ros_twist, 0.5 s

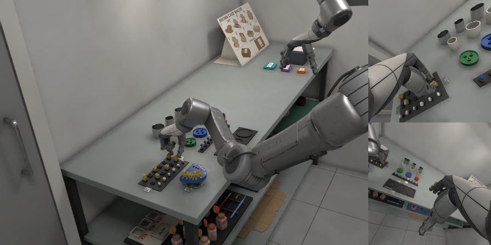R 515 -249 308, 0 0 -100, 100 0 0, 104, tips 9 -10 133, 25 112 135, 7 113 135, -11 113 131. L 785 126 43, 0 0 -100, -98 -21 0, 7, tips 16 -34 135, 17 -68 136, 7 -47 80, -11 -43 71. Base. Camera -137 938 843, 64 -60 -48, -72 -69 -8

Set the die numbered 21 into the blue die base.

right_twist: {linear: {x: 0.000, y: 0.000, z: 0.000}, angular: {x: 0.00, y: 0.00, z: 0.00}}
right_gripper: {position: 0.104}
right_thumb: {thumb_x: 0.000, thumb_y: 0.000, thumb_z: 0.000}
right_index: {index_x: 0.000, index_y: 0.000, index_z: 0.000}
right_middle: {middle_x: 0.000, middle_y: 0.000, middle_z: 0.000}
right_ring: {ring_x: 0.000, ring_y: 0.000, ring_z: 0.000}
left_twist: {linear: {x: 0.001, y: -0.001, z: -0.024}, angular: {x: 0.00, y: 0.00, z: 0.02}}
left_gripper: {position: 0.007}
left_thumb: {thumb_x: 0.000, thumb_y: 0.000, thumb_z: 0.000}
left_index: {index_x: 0.000, index_y: 0.000, index_z: 0.000}
left_middle: {middle_x: 0.000, middle_y: 0.000, middle_z: 0.000}
left_ring: {ring_x: 0.000, ring_y: 0.000, ring_z: 0.000}
cmd_vel: {linear: {x: 0.000, y: 0.000}, angular: {z: 0.000}}
